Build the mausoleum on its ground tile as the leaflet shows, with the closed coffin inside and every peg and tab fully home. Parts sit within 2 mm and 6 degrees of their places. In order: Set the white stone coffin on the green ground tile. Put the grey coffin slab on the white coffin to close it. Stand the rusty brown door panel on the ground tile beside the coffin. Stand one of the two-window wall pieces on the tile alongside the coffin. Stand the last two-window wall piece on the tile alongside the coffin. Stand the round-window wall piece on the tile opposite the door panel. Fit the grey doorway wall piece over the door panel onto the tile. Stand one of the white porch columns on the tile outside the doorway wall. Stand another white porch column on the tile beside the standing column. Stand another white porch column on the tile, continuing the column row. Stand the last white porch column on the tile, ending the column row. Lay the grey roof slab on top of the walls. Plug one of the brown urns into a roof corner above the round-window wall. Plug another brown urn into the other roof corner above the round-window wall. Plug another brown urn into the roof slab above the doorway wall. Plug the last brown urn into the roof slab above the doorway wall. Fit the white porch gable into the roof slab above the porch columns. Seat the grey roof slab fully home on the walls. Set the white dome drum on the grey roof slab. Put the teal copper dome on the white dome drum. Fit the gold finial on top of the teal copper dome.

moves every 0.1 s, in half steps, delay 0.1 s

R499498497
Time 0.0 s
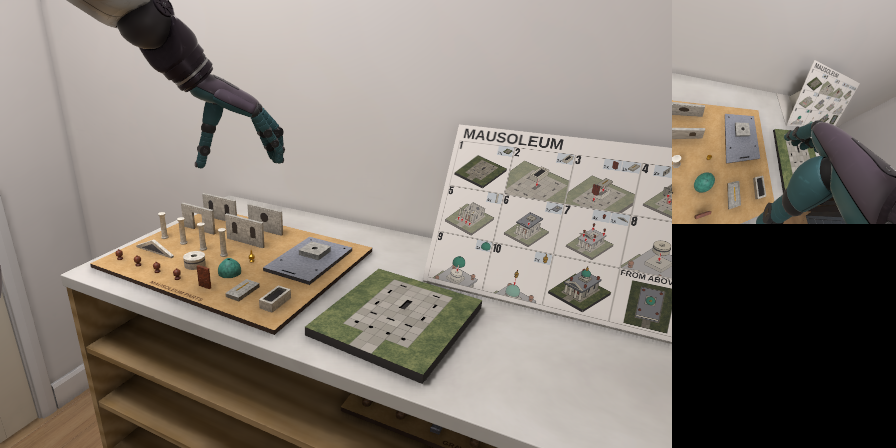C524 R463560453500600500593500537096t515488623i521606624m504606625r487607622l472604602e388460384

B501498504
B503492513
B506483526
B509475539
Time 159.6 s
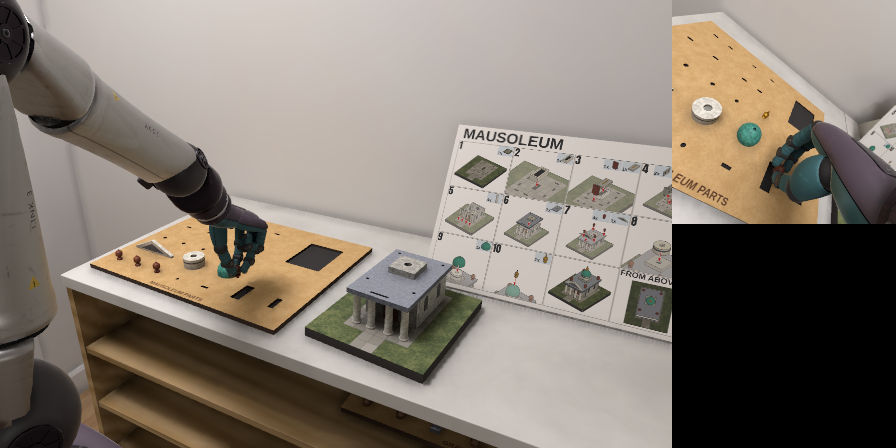C524 R462607449500600500552500585004t515537624i524556625m506556625r490543556l478542551e432506352

R647488474
R643476475502502499500
R640462477e556508494
R635446481501502497500e554508489
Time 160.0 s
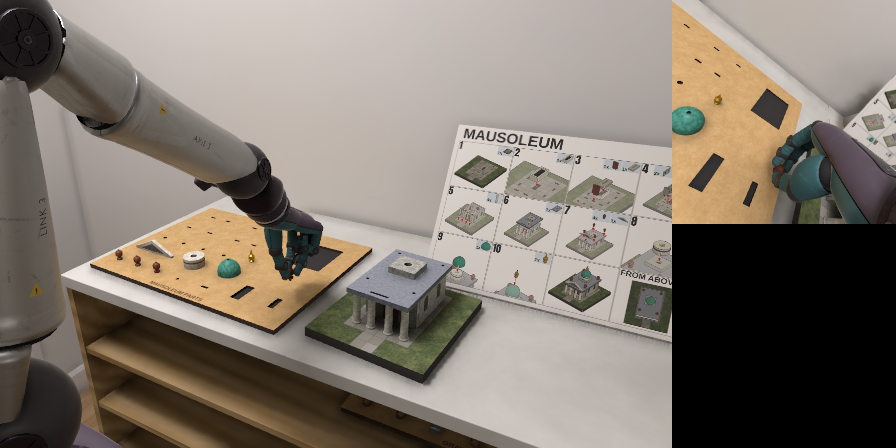C524 R488605445501600501553499585004t515537624i524556625m506556625r490543556l478542551e440508353

R631432482501502497500e551510487
R628426486
R627426488502502499500
R632438489502502499500
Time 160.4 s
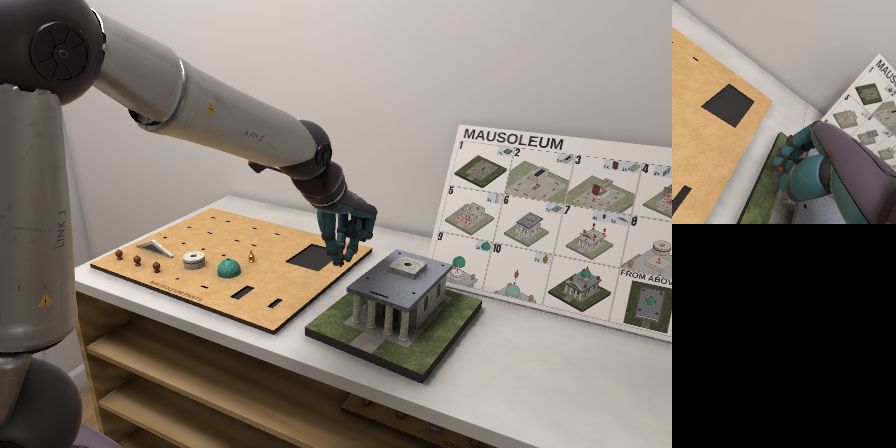C524 R506596443501600501554498584004t515537624i524556625m506556625r490543556l478542551e447509352

R636452489
R641470489502502499500
R638486488
R619506490501502497500
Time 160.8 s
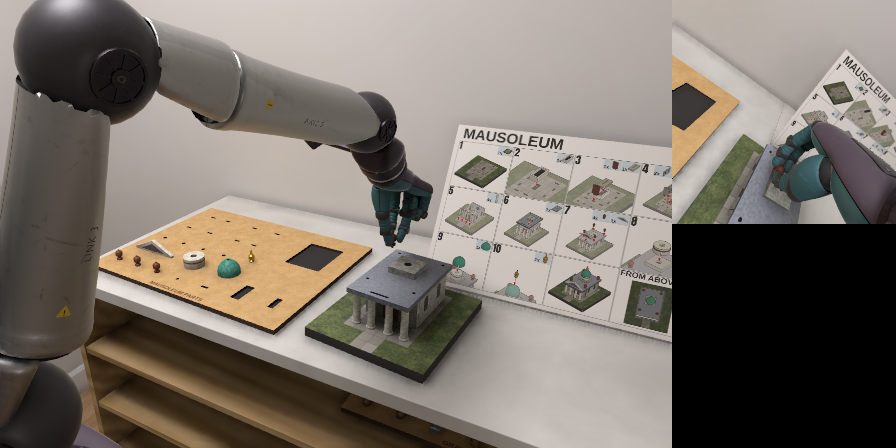C524 R530588442501600502555498584004t515537624i524556625m506556625r490543556l478542551e462514353

R594522491
R558534493
R531540496
R510530498
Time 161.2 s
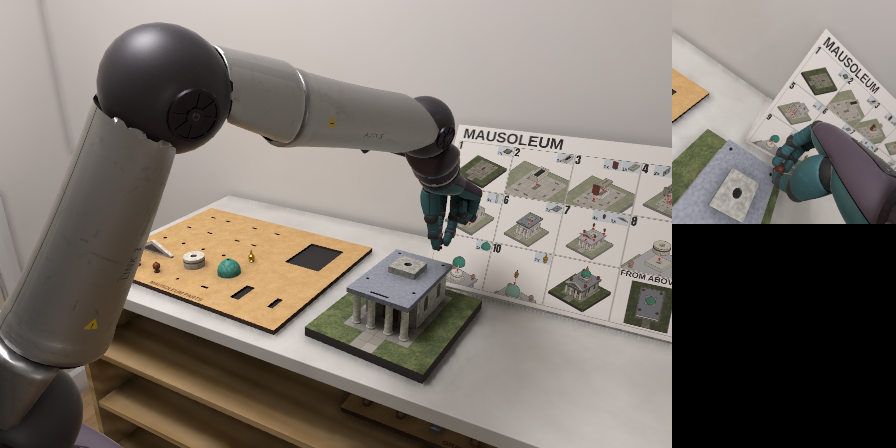C524 R545591441502600502555497583004t515537624i524556625m506556625r490543556l478542551e471519355

R502518499
hold
hold
hold
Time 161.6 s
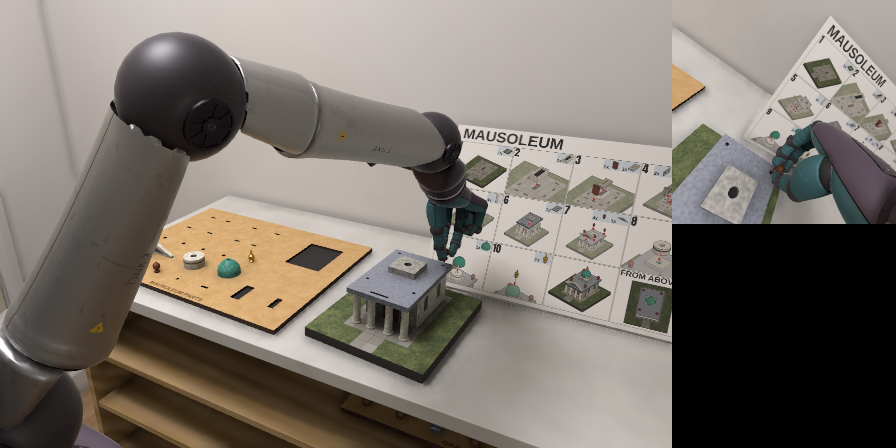C524 R546594441502600502555497583004t515537624i524556625m506556625r490543556l478542551e471519355

hold
hold
R496498500
hold
R496498500
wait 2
